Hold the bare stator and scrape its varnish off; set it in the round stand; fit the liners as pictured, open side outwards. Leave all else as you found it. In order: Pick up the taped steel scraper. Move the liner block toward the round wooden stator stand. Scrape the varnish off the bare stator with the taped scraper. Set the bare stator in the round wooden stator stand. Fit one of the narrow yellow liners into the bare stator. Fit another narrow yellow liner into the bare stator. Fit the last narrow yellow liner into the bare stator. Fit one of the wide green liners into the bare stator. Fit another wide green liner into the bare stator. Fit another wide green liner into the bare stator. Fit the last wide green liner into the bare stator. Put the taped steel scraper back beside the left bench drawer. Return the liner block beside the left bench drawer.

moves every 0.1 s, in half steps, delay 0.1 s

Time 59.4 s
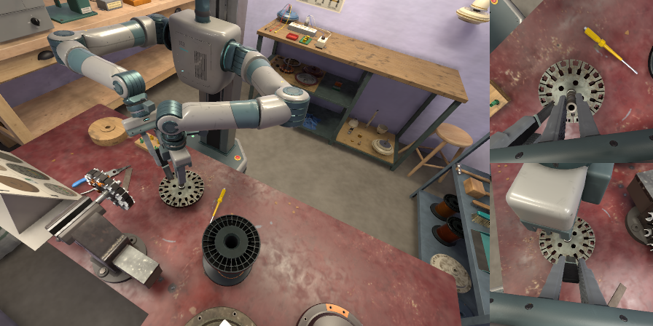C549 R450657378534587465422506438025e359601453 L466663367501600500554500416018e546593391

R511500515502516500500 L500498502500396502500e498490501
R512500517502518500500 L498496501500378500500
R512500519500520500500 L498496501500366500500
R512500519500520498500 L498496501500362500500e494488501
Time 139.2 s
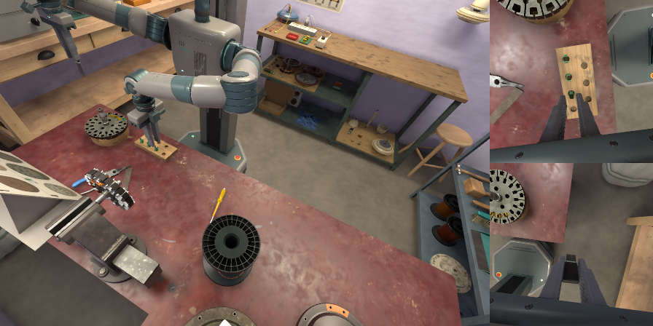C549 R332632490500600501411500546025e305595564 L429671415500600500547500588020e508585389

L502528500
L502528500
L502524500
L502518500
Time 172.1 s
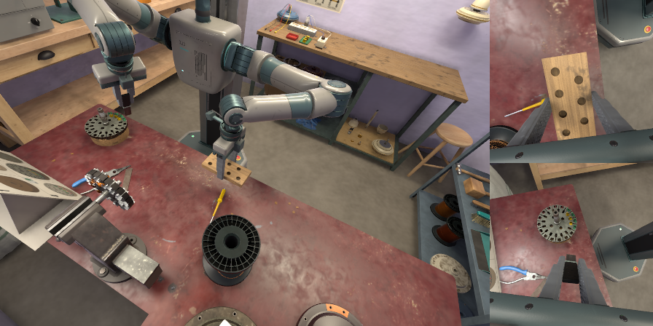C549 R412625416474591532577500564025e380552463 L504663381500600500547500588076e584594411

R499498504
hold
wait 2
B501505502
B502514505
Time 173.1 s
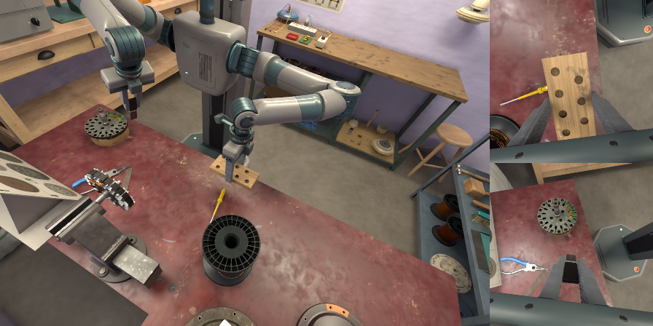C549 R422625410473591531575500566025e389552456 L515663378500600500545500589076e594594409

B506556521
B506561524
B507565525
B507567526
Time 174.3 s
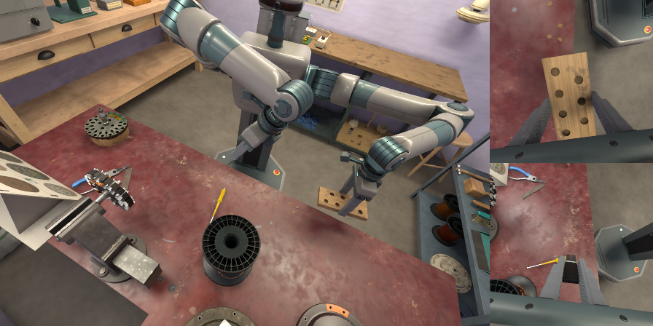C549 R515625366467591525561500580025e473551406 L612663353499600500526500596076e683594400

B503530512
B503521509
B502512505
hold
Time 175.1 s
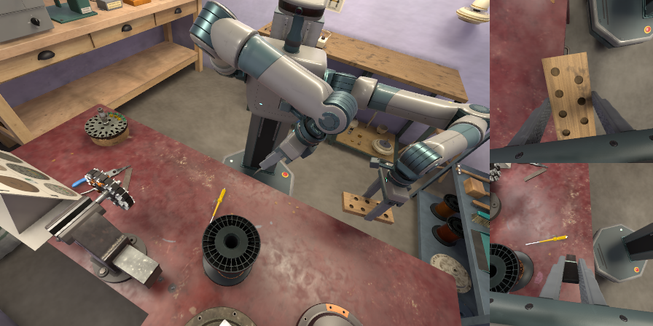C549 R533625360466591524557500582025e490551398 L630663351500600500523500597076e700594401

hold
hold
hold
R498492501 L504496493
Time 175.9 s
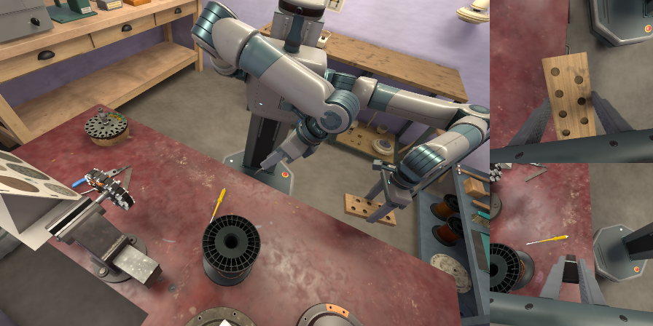C549 R533623359466591524557500582025e491551398 L632663349499600500523500597076e700594400

R495564478 L545496414
R496596491 L552496399
R499614498 L558494390e471494465
R500618502 L562494385e464490459
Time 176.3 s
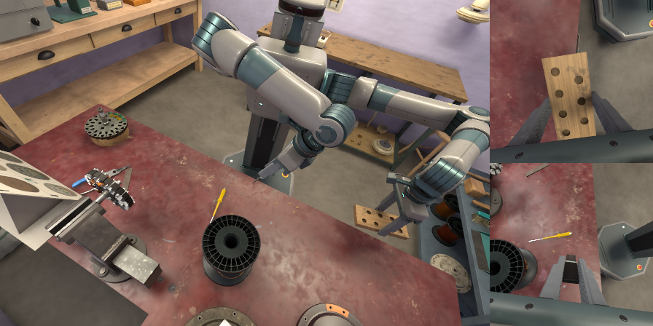C549 R532631355467591524558500581025e491557394 L639663336499600501523499597076e698594398

R499612504 L565494382
R499598504e504550476 L565496378
R500582502e505542481 L565498380
R500564502 L558506394497500497500
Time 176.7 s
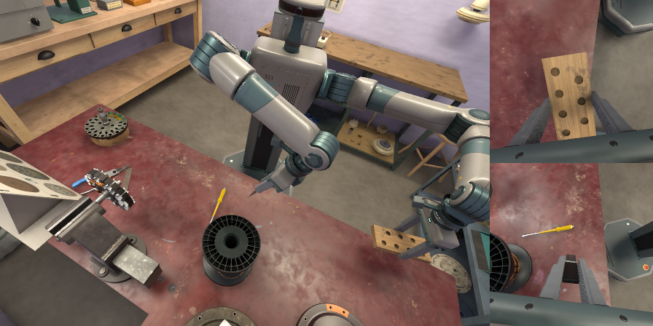C549 R532649355467591524558500581025e490565390 L649663318499600501523499597076e692593391

R500546502 L547514414
R499526504 L533522440
L519526461
L509526479
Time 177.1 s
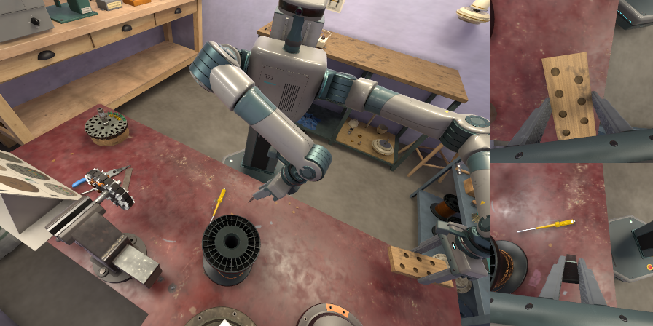C549 R533658354467591524558500581025e490569388 L657665302499600501523499597076e685594383

L504522493
R498498501 L500514498
L500506502
hold
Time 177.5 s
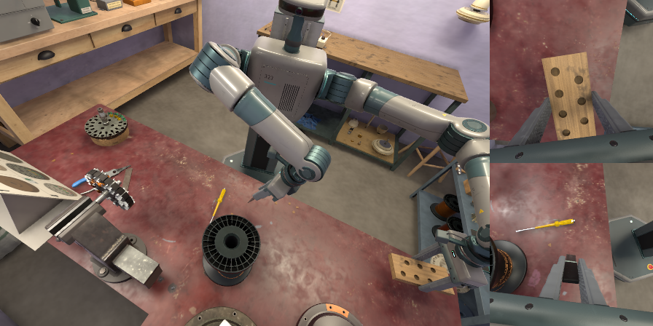C549 R533659355467591524558500581025e490569388 L659669300500600500523500597076e683596382

hold
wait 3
R501498502
hold
hold
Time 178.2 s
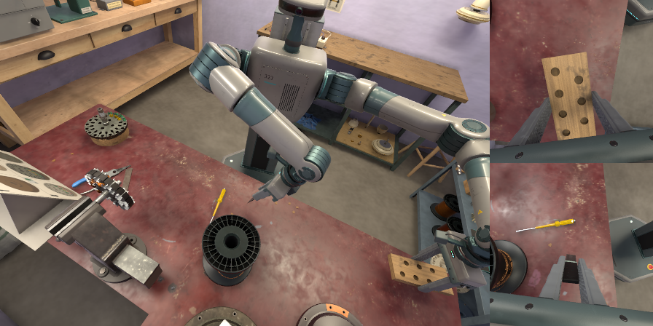C549 R533659354467591524558500581025e490569388 L659670300500600500523500597076e684596382

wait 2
R492508500 L498504501
R486518497 L496512501
R486530497 L494528499
R490536498 L492540498
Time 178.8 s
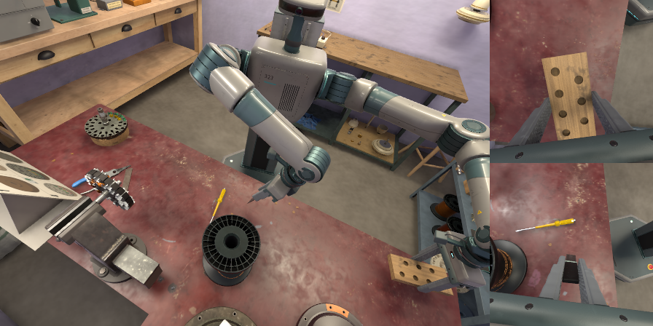C549 R532660354467591524558500581025e490570388 L659671300500600500523500597076e683596381

R496536499 L492548498
R498534501 L494550499
R502526499 L496542501
R507518496 L498536501
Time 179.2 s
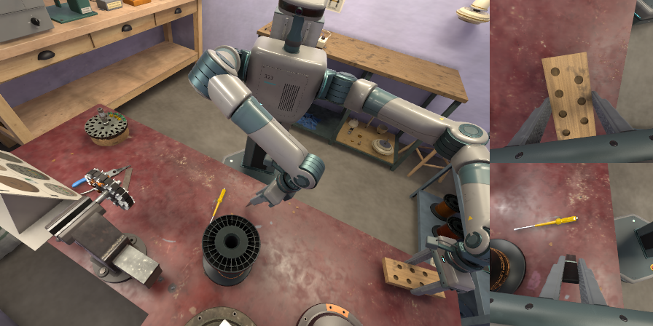C549 R531666354467591524558500581025e490574386 L658678299500600500523500597076e683599380

R519518488 L497526503
R529520482 L499520504
R538534476 L498514501
R544546471 L498508500500500500520
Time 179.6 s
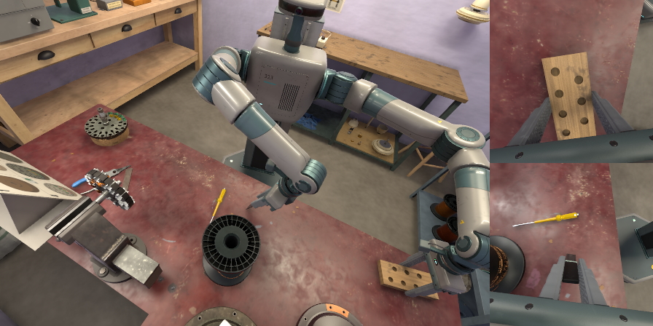C549 R533668352466591525558500581025e493577385 L657683299500600500523500597076e682602380

R544556471
R539562472
R534564479 L499496504
R526562484
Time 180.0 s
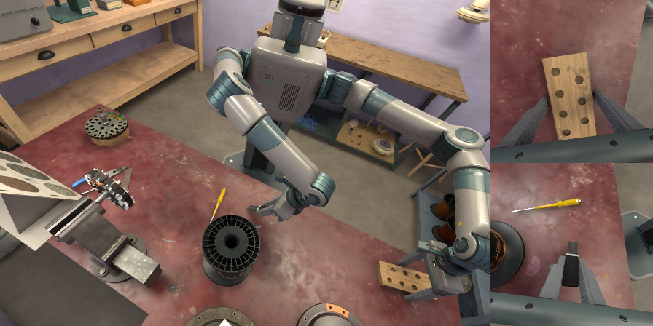C549 R540675347465590525558500581026e502585383 L657685299500600500523500597096e682602379

R517550490
R510536494497500495517
hold
R500512500
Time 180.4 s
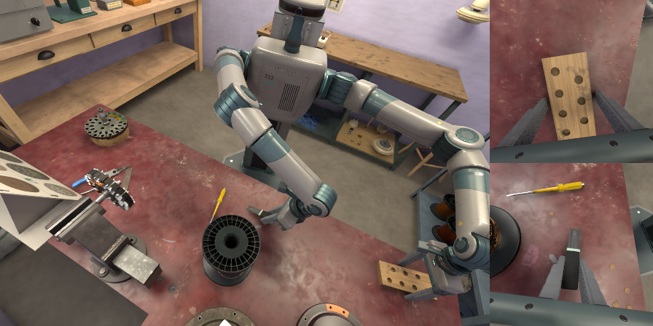C549 R543683345466591524558500581031e506591382 L657685299500600500523500597096e682602380

R500502502499500498500
hold
hold
hold
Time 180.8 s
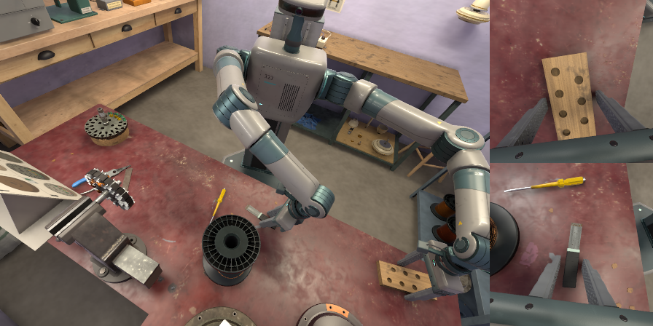C549 R544684345467591524558500581042e506592382 L657685299500600500523500597096e682602380

hold
R497484503 L498482501
R497470503 L498464501
R498446501 L498432501e493472496
R500426502 L499408504e494458501
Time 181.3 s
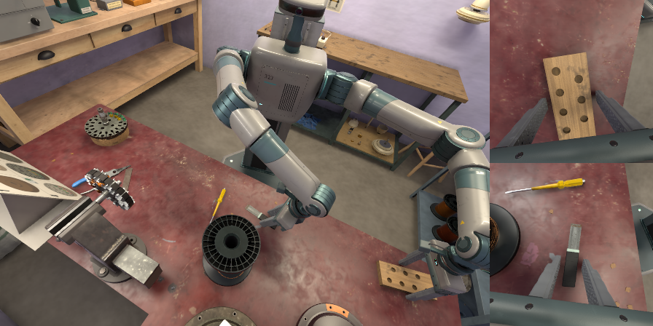C549 R544682345467591524558500581042e505591382 L657682299500600500523500597096e682602380

R500404502 L498384508
R499386504 L492374515
R499374506 L483380531
R498370510 L474398551
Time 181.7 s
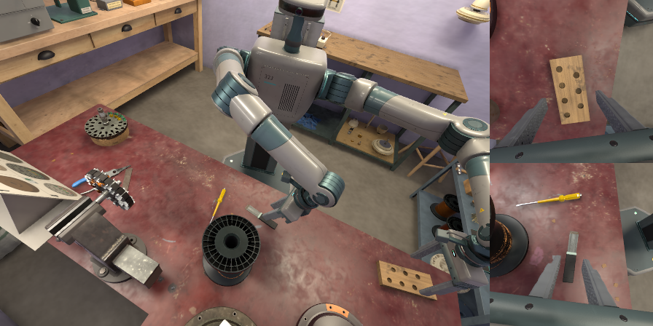C549 R544668345467591523558500582042e504583383 L657665300500600500523500597096e683594381

R499378522 L461428579
R500392535 L449452603
R501416549 L438472623
R503440556 L433482630
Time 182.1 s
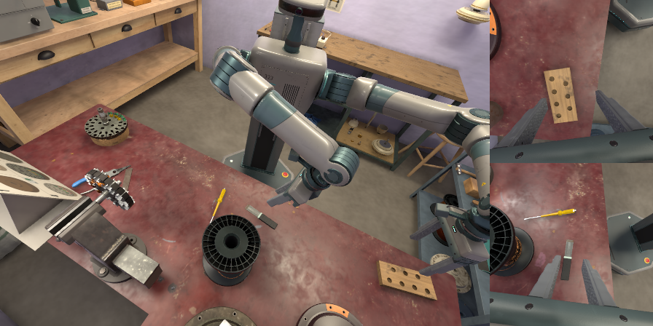C549 R544649348467592523558500581042e503572387 L651654311500600499523501597096e688589387

R502462554 L436488627e539500544
R500478545 L440490615e531500536
R501488531 L452492593e519494525
L463496571e511498515
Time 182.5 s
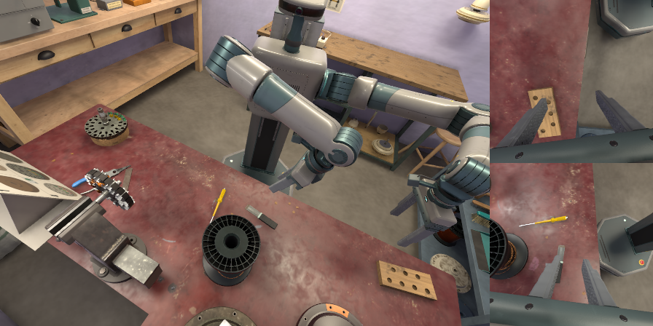C549 R544643355467591523558500582042e499565390 L641652330501600499523501597096e695589395

L475496544
hold
L493498511
L497498505
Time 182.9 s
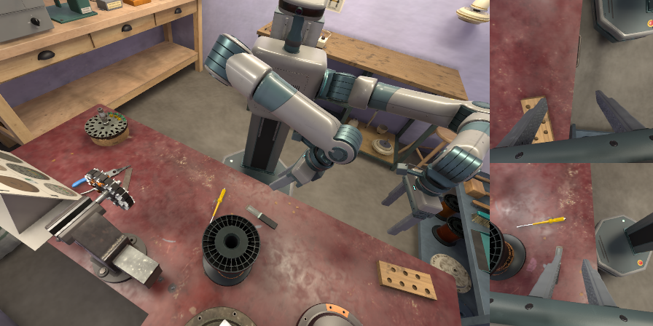C549 R545643357467591524558500581042e499564390 L638652337500600500523500597096e697589398

hold
hold
hold
hold
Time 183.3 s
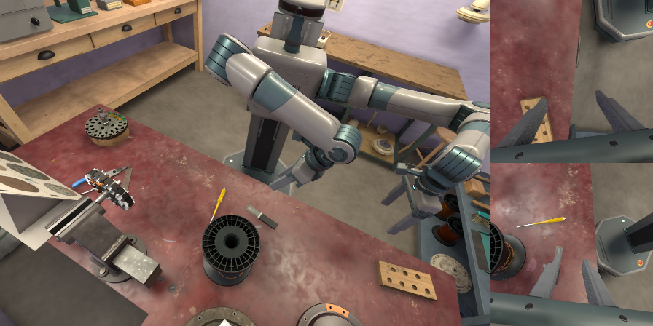C549 R545643357467591524558500581042e499564390 L638652337500600500523500597096e697589398

hold
hold
hold
hold
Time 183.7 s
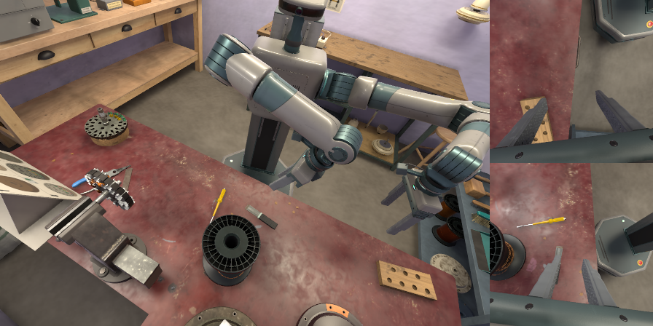C549 R545643357467591524558500581042e499564390 L638652337500600500523500597096e697589398

done
